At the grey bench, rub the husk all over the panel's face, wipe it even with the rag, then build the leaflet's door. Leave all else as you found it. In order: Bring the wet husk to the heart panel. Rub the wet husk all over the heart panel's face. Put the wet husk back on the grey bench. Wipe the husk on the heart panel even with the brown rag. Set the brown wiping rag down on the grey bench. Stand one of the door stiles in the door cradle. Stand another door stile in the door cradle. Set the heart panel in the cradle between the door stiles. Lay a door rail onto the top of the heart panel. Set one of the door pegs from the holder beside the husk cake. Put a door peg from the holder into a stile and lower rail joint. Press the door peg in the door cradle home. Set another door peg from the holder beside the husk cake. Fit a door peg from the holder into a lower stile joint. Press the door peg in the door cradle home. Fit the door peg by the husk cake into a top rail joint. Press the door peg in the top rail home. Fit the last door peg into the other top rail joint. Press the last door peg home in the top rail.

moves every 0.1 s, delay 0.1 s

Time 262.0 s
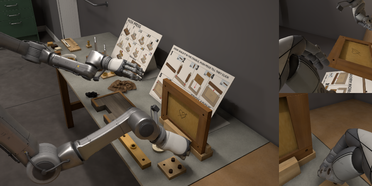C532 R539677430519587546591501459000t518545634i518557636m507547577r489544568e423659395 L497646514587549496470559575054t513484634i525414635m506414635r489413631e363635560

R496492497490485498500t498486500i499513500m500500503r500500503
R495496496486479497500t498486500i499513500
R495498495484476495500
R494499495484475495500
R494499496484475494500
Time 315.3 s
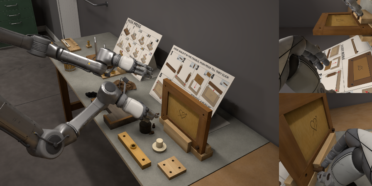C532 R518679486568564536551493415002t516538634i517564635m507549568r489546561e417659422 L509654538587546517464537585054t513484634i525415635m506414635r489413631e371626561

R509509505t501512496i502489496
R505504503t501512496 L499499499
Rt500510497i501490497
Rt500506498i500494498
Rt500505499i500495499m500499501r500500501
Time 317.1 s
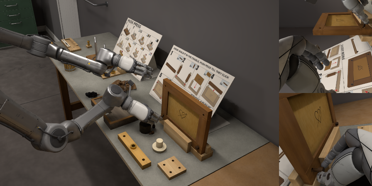C532 R522683488568564536551493414002t516537634i517564636m507548571r489545562e419657425 L509654538587546517464537585054t513484634i525415635m506414635r489413631e371626561

hold
hold
R499498500
hold
hold
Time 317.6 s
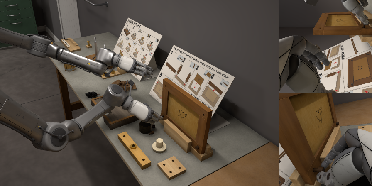C532 R522683488568564536551493414002t516537634i517564636m507548571r489545562e420657425 L509654538587546517464537585054t513484634i525415635m506414635r489413631e371626561

R500499500
R501499501
hold
Rt500505498r500500501
R500499500t500507498i501493498
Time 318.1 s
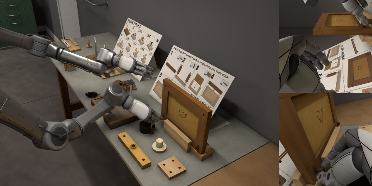C532 R523683489568564535551493414002t516537634i517564636m507548571r489545562e420657426 L509654538587546517464537585054t513484634i525415635m506414635r489413631e371626561

Rt500505498i501495498r499500500
Rt500506499i501494498
Rt500508498i502492498m499500499r500500499
Rt500506498i501493498r500501499
R499499499t500507498i501492498r500501499
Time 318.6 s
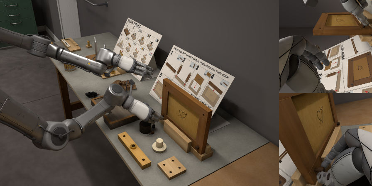C532 R523683489568564535551493414002t516538634i517564635m507548570r489545562e420657426 L509654538587546517464537585054t513484634i525415635m506414635r489413631e371626561

Rt500509497i501491497m500501498r500501499
R498499499t500505499i501495499m500500499r500500499
Rt500505499m500500501r500499500
R499499499t499505499r500499501
Rt499505499i500494498m500500502
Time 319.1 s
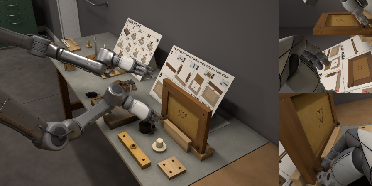C532 R523683489568564535551493414002t516537634i517565636m507548570r489546561e420657426 L509654538587546517464537585054t513484634i525415635m506414635r489413631e371626561

Rt499505499r500500501
Rt500507498i501493498
R500499500t500509497i501492497m500500499
Rt500510497i501491497m500500498r500501499
R500499500t500509497r500501498
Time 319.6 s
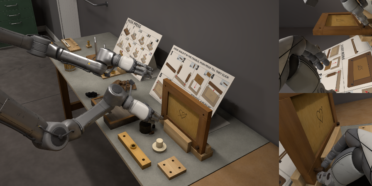C532 R523683489568564535551493414002t516538634i517564635m507548570r489546563e420657426 L509654538587546517464537585054t513484634i525415635m506414635r489413631e371626561

Rt500509497m500500498
Rt500510497i502490497
Rt500512496i502488496
Rt500514496i502486496
Rt501516495i503484495
R500499500t500509497i502491497m500501499r500500499
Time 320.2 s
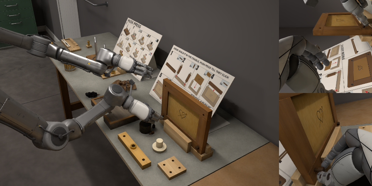C532 R523683489568564535551493414001t516538634i517564635m507548568r489547561e420657426 L509654538587546517464537585054t513484634i525415635m506414635r489413631e371626561

R501499501t500511497i502489496
R502499501t500513496i501487495
R502499501t501515495i502485495
Rt501517494i503483494m500500501
Rt501519493i503482493
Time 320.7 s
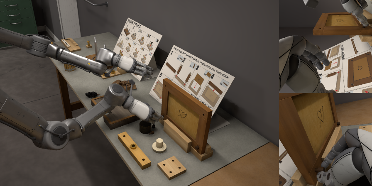C532 R523683489568564535551493414002t516538634i517563635m507549567r489547560e420656426 L509654538587546517464537585054t513484634i525415635m506414635r489413631e371626561

Rt501520493i503480492
Rt501519493
R501499500t501519493
R502499501t501519493
Rt501519493
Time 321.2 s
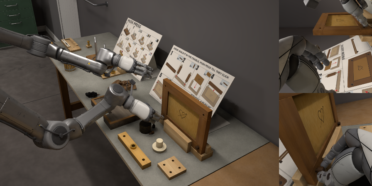C532 R524683489568564535551493414001t517538634i518563635m507549568r489547560e421656427 L509654538587546517464537585054t513484634i525415635m506414635r489413631e371626561

Rt501519493
Rt501519493
Rt501519493
R499499499t501519493
Rt501519493
